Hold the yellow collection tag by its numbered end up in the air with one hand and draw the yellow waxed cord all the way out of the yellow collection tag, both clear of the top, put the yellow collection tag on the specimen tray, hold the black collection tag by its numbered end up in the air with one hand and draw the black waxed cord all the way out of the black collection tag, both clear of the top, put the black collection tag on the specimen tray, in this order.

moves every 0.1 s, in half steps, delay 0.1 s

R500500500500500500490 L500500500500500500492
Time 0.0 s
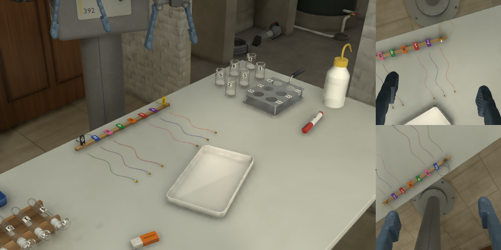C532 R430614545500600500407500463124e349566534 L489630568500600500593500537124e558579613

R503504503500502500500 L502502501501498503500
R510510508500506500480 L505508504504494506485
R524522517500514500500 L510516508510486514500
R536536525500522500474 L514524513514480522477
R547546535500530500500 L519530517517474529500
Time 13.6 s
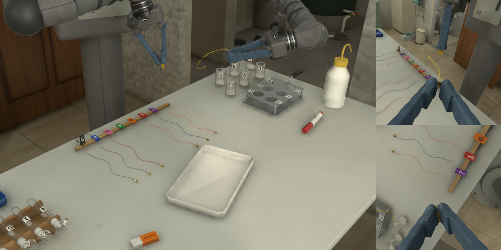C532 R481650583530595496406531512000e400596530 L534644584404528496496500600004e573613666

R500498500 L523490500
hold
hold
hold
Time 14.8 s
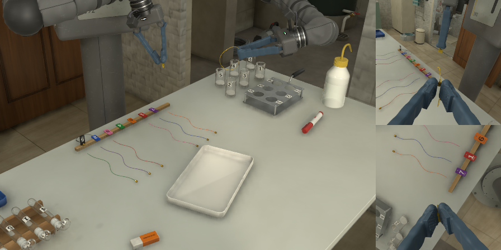C532 R481650583531595496406531512000e399596530 L540642584404528497497500600004e573613664

hold
hold
hold
hold
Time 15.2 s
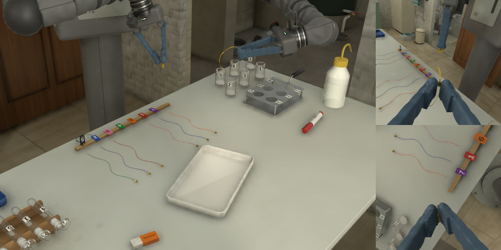C532 R481650583531595496406531512000e399596530 L540642584404528497497500600004e573613664

hold
hold
hold
hold
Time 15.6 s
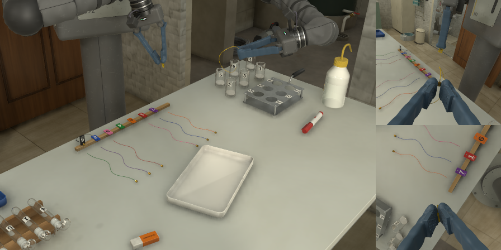C532 R481650583531595496406531512000e399596530 L540642584404528497497500600004e573613664

hold
hold
hold
hold
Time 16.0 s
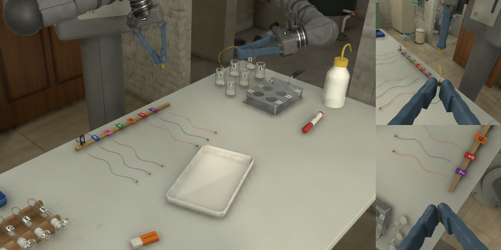C532 R481650583531595496406531512000e399596530 L540642584404528497497500600004e573613664

hold
hold
hold
hold
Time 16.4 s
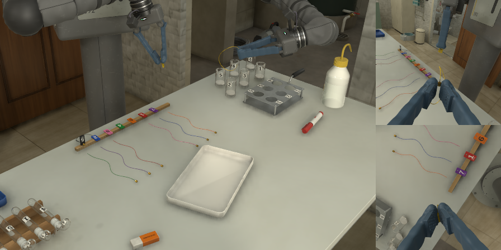C532 R481650583531595496406531512000e399596530 L540642584404528497497500600004e573613664

hold
hold
hold
hold
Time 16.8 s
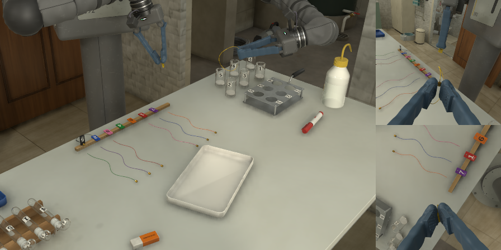C532 R481650583531595496406531512000e399596530 L540642584404528497497500600004e573613664

hold
R506504483499502497500 L496508501501500496500
R511508462498506495500 L487516502501500492500
R520516429497512490500 L474528502501500484500
